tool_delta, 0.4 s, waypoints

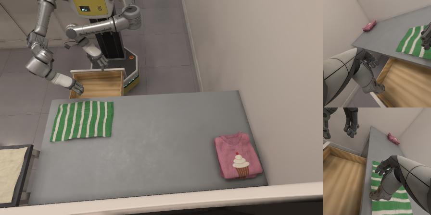R -500 929 583, 5 100 4, 96 -4 -28, 62, tips 12 11 134, 25 90 135, 7 90 135, -11 91 131. L -382 901 744, -1 100 -6, -89 2 47, 65, tips 12 -10 134, 25 -91 135, 6 -91 135, -12 -92 131. Base. Camera 1844, 3 89 45, 100 -3 0

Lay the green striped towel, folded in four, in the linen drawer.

R478526507502500479501t500500500i500499500m500500500r500500500 L528574535503499457499t500499500i500499500m500500500r500500500
